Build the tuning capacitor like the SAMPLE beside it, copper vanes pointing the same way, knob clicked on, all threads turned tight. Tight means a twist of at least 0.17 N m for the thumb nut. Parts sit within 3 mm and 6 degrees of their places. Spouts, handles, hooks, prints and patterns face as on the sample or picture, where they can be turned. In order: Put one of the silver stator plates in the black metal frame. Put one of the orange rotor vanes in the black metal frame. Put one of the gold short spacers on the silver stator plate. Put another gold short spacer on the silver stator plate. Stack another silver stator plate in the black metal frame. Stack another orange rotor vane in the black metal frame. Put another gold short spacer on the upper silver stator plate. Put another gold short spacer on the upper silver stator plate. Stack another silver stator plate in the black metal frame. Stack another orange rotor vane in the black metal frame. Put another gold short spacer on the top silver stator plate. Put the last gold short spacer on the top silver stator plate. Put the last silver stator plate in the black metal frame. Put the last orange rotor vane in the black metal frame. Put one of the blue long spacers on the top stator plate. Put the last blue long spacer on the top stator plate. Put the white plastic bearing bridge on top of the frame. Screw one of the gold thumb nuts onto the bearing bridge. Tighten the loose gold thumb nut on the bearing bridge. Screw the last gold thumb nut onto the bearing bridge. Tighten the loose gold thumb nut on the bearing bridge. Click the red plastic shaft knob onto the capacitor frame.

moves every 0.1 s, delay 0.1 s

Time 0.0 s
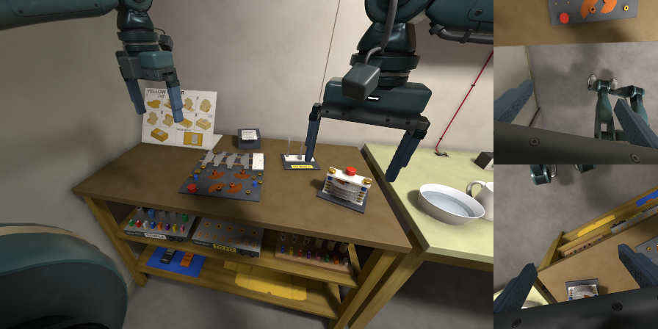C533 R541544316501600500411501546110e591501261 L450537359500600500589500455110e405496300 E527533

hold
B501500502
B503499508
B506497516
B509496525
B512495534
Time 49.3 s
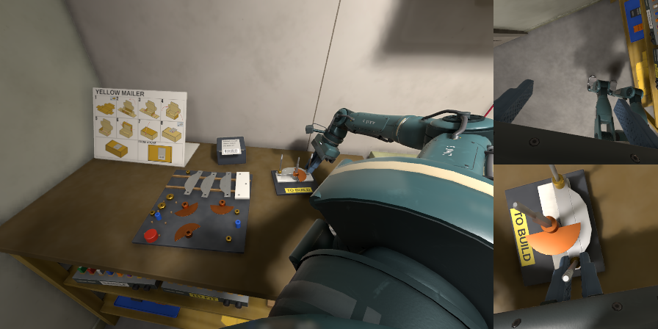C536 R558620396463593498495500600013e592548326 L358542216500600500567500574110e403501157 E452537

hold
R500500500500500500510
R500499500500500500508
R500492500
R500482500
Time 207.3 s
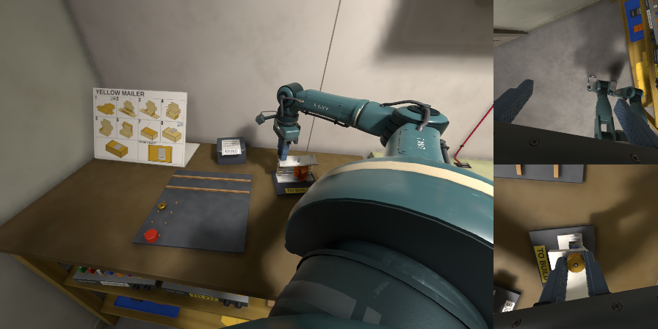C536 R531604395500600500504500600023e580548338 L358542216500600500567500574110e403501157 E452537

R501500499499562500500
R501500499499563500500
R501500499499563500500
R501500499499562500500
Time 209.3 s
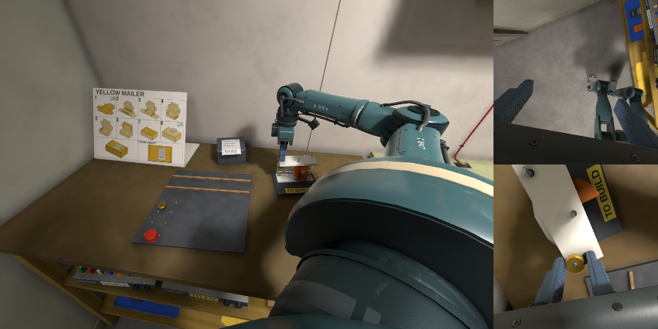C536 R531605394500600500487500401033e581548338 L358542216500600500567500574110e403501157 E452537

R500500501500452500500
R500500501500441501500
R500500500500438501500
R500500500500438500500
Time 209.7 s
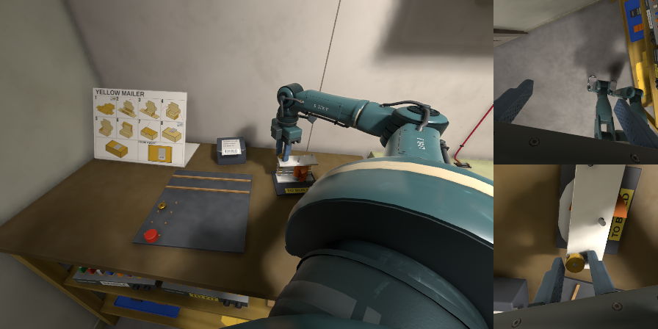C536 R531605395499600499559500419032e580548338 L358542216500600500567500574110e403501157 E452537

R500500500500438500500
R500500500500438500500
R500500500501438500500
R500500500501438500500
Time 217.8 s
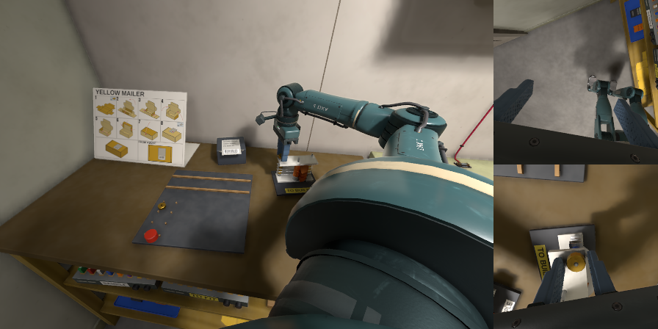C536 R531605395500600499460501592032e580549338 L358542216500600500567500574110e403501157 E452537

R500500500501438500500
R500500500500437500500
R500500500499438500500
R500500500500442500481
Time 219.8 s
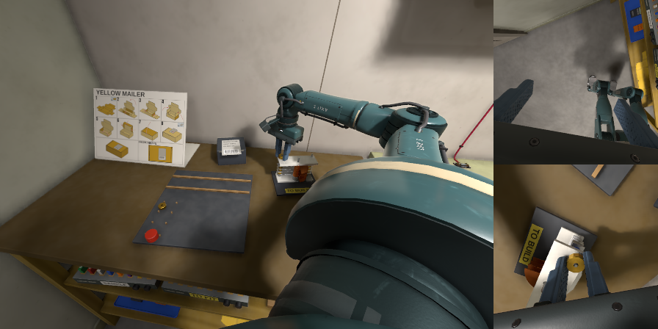C536 R531605395500600500441500581022e580549338 L358543216500600500567500574110e403501158 E452537

R501512500499542500500
R500502501500496500500
hold
hold
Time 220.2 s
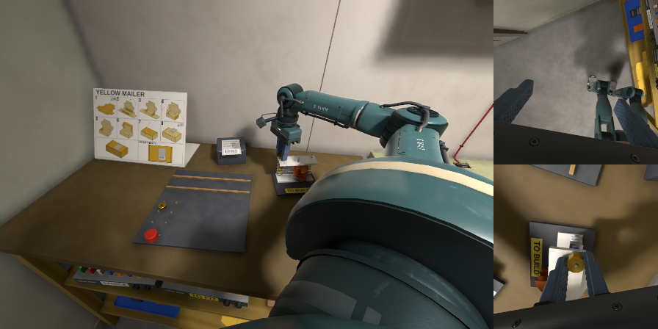C536 R531605395499600500450499587022e581549338 L358542217500600500567500574110e403501157 E452537

hold
hold
R501504501
R501507502
R500510502
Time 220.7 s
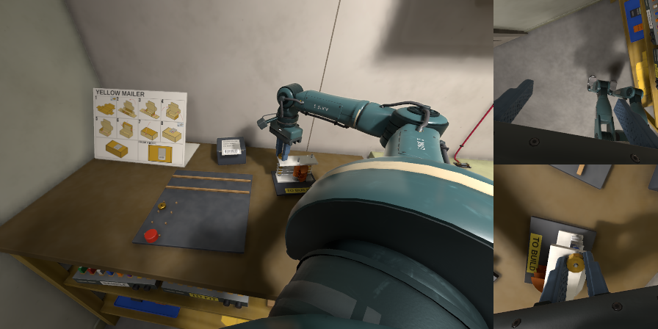C536 R531605395499600500450499587022e580549338 L358542216500600500567500574110e403501157 E452537

R500513502500502500500
R501513502500507500500
R501513502499513499500
R501513502499516499500
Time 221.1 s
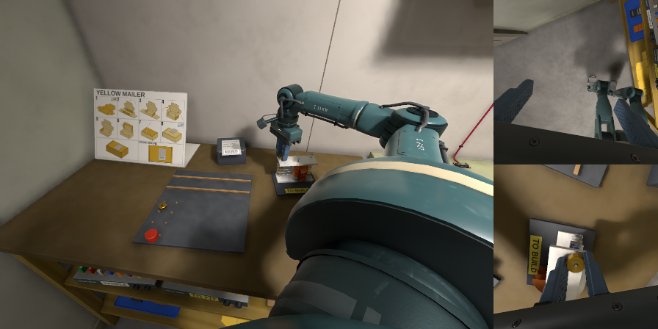C536 R531605396500600500459500591022e580549339 L358543217500600500567500574110e403501158 E452537

R501513502499517499500
R501513502500517499500
R501512502500517499500
R501512502499517499500
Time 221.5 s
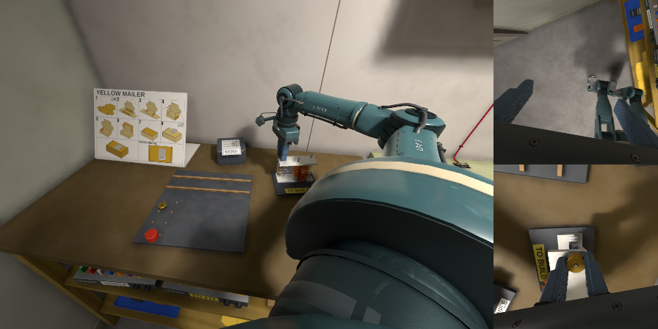C536 R531605396500600500482500598022e580550339 L358543217500600500567500574110e403501158 E452537

R501512502499516499500
R501512502500510499500
hold
hold
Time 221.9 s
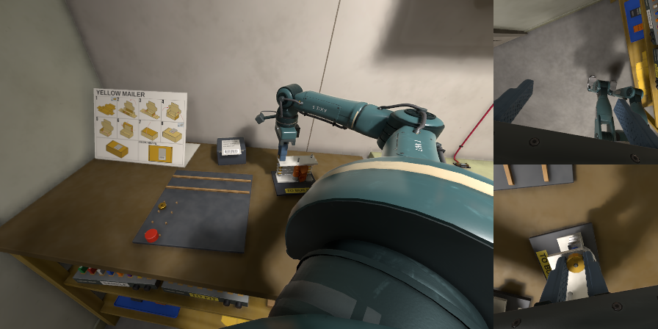C536 R531605396500600500497500600022e580550339 L358543217500600500567500574110e403501158 E452537

R501512502500517500500
R501512502500534500500
R501512502500541499500
R501512502500542499500
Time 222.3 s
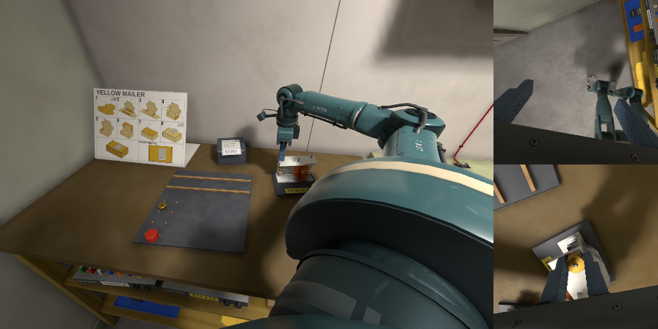C536 R531605396500600500534500594022e580550339 L358543216500600500567500574110e403501158 E452537

R501512502500542499500
R501512502500542499500
R501512502500542499500
R501512501500543499500
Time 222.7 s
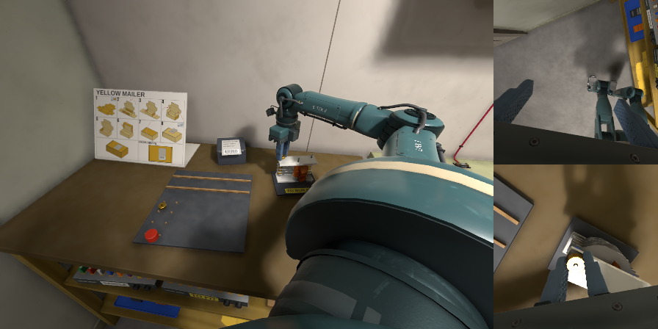C536 R531605396500600500581500558022e580550339 L358543216500600500567500574110e403501158 E452537

R501512501500542499500
R501512501499542500500
R501512501499542500500
R501512501500542499500
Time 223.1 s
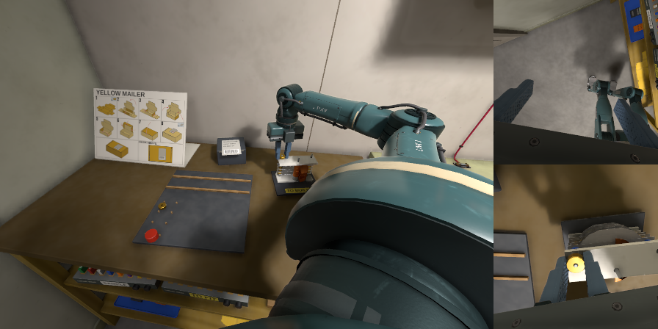C536 R531605396500600500600500501022e580550339 L358543216500600500567500574110e403501158 E452537

R500512501499542499500
R500512501499543500500
R500512501500543500500
R500512501500540500500
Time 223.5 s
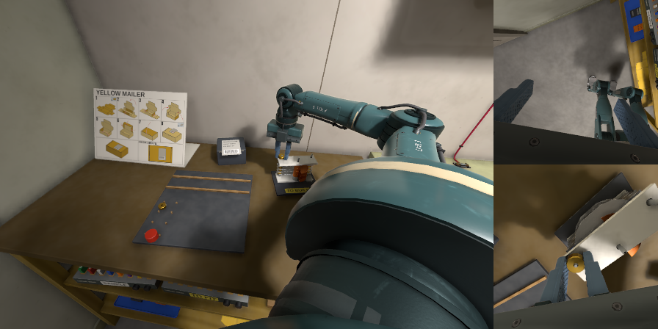C536 R531605396500600500583500444022e580550339 L358543217500600500567500574110e403501158 E452537

R500511501499531500500
R500502502500486500500
R500502502500475500500
hold
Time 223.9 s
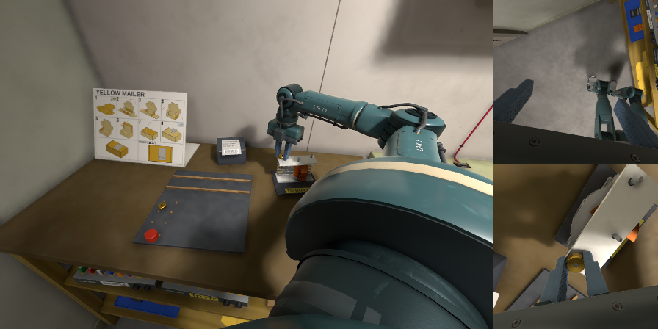C536 R531605395500600500582500442022e580549338 L358542217500600500567500574110e403501157 E452537

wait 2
R500504501
R500507501
R500510501
R500512501500501500500
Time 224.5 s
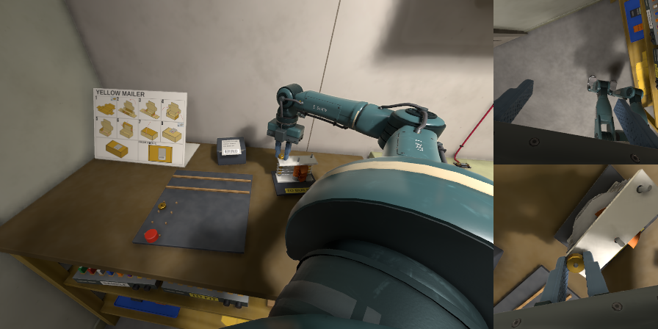C536 R531605395500600500582500443022e580550338 L358542216500600500567500574110e403501157 E452537

R500512501500507500500
R500512501500515500500
R500512501499519500500
R500512501499520500500
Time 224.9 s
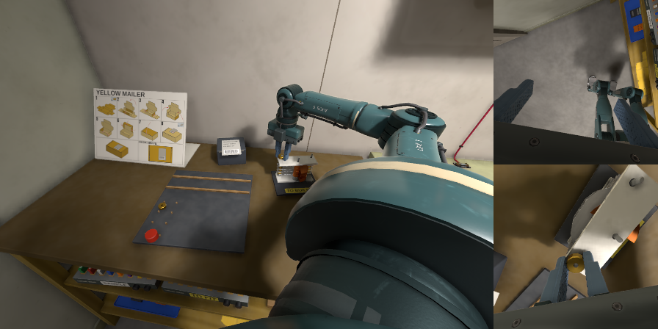C536 R531605396500600500571500430022e580550339 L358543216500600500567500574110e403501158 E452537

R500511501499520500500
R500511501499519500500
R500511501499513500500
hold
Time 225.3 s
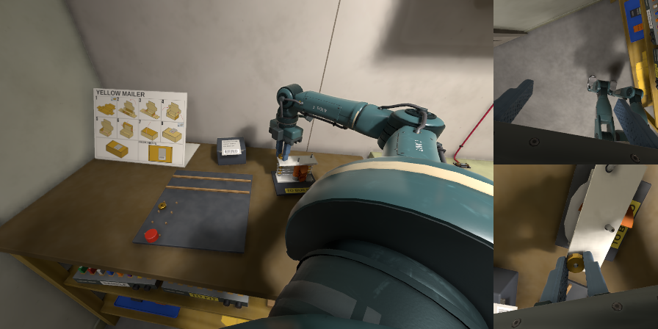C536 R531605396500600500553500415022e580550339 L358543216500600500567500574110e403501158 E452537

hold
R500507501500500500500
R500503501500500500512
R500502501
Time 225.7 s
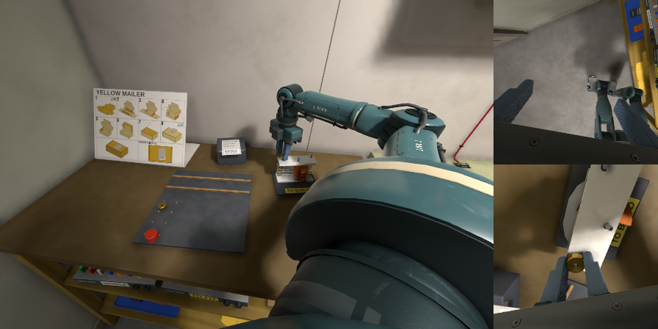C536 R531605396500600500552500415024e580550338 L358543217500600500567500574110e403501157 E452537

hold
R500500500
R500499500
R500492500
